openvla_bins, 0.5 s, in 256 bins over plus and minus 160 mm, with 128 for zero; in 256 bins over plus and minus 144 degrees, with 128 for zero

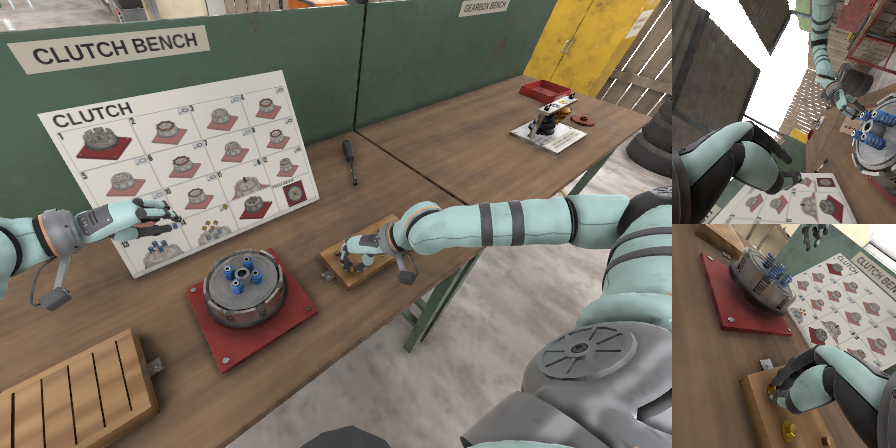R 38 95 632, -14 66 74, -91 -38 17, 3, tips 13 33 104, 20 48 105, 5 49 105. L -276 -1 481, 38 9 92, -74 62 25, 5, tips 13 -27 105, 13 -52 106, 6 -37 62. Base. Head -29 41. Camera 550, 5 -70 -71

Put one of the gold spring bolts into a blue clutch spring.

116 96 89 128 128 128 0 128 128 128 128 128 128 128 128 128 128 128 128 128 128 128 16 128 128 128 128 128 128 128 128 128 128 128 128 128 128
